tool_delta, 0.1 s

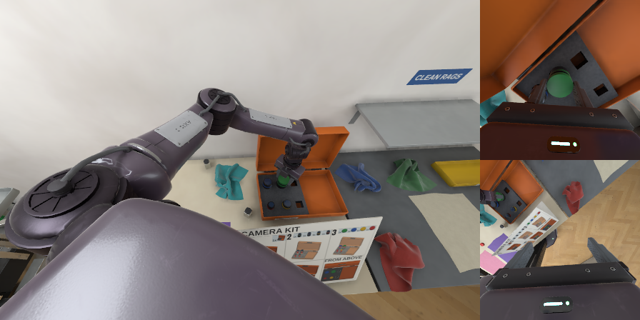R 462 198 24, 0 100 0, 85 0 -52, 110. L 200 648 358, 0 100 0, 74 0 -67, 51. Base. Head 32 54. Camera 734, 0 81 58, 100 0 0

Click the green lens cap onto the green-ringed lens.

R501500500500500500500 L499499504500500499487 B500500500 E499500
